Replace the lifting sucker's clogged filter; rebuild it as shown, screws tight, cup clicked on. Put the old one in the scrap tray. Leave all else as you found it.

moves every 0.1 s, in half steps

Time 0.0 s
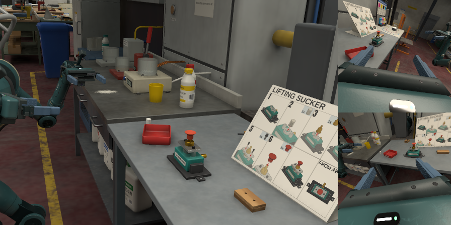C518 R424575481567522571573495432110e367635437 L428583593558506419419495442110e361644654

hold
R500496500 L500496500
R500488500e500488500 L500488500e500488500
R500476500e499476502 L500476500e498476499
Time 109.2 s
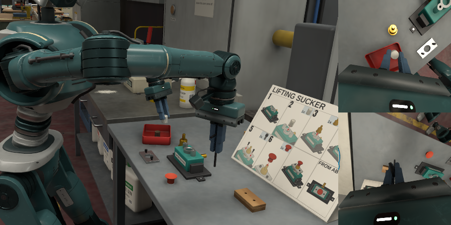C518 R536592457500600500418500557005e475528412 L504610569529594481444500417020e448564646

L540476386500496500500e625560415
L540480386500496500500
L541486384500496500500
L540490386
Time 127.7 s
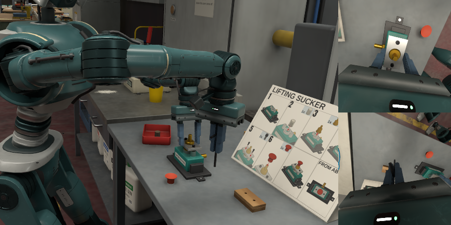C518 R536592457500600500418500557005e475528412 L524616522507598480407500464047e489576601

L502510501
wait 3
L500500500
hold
hold
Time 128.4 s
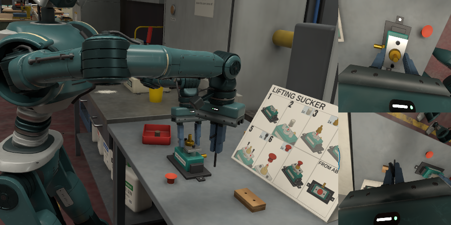C518 R536592457500600500418500557005e475528412 L524616522508598480407500464047e489577601

hold
L500500500500500500517
hold
hold
hold
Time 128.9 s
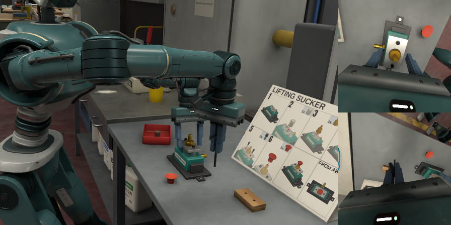C518 R536592457500600500418500557005e475528412 L524617522508598480407500464064e489577601

L500494500
L500476500
L499452502500500500472
L496430507497500498500
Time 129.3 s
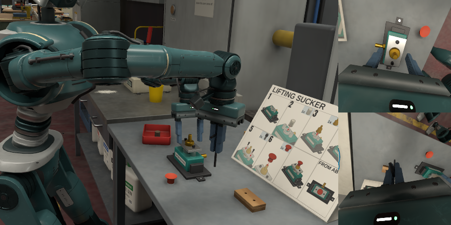C518 R536592457500600500418500557005e475528412 L524611522508598480407500463059e490574601

L485428521487502494500
L464448551472504492500
R498500503500494500500 L445468574460506489500
R498498511500480500500 L436474585453506485500
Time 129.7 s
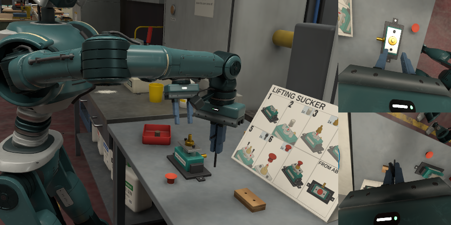C518 R536592457500600500417500556005e475528412 L517599532513592462406499466036e481574618

R496498518498460499500 L436476585453506485500
R496500526498442499500 L438478581455506486500
R494500529500432500500 L441478576458508488500
R495498527500440500500 L452482562467506489500
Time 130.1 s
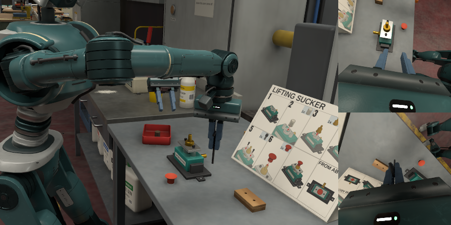C518 R535591463500600500402500519005e477529414 L503594550518572433404498471036e447568646

R496498521501450498500 L463484548473504490500
R497500520501454498500 L468486544475504491500
R496500518500456500500 L469486542476504492500
R495498520500454500500 L469486542476504492500
